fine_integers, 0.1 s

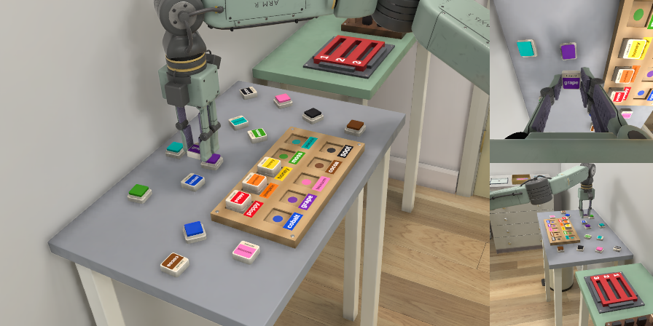R 792 -151 73, 0 0 -100, -94 35 0, 32. Camera 540 672 624, 17 -80 -57, -99 -15 -8
79209,-15134,7334,-17879,25767,0,3186

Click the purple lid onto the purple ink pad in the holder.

78731,-17704,7344,-18803,25161,37,2328
